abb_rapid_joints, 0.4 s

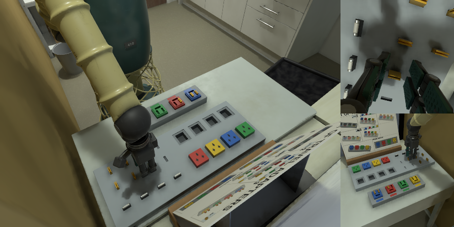R joints 143 5 3 103 -10 -40 99, 744 -233 68, -1 0 -100, -100 4 1, 34. Torso joints 442. Camera 1062 -315 705, -55 32 -77, 55 84 -4
MoveAbsJ [143.1,5.1,3.2,103.5,-9.6,-40.5,98.9], vmax, fine, tool0;
g_MoveTo 34.2;
Set_torso [442.0];

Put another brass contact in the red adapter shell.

MoveAbsJ [142.2,5.1,3.1,103.6,-9.6,-39.4,98.9], vmax, fine, tool0;
